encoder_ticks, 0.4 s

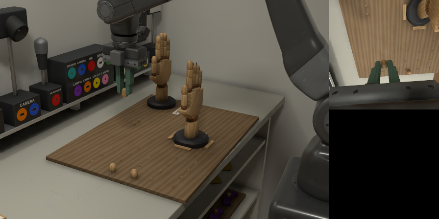R joints -2 40 73 0 66 -84, 615 -44 186, 1 0 -100, -100 6 -1, 16. Torso joints 480. Base. Camera 55 940 585, 38 -85 -38, -91 -42 3
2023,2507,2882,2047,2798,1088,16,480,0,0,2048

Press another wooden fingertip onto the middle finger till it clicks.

2079,2390,2955,2046,2847,1032,0,480,0,0,2048
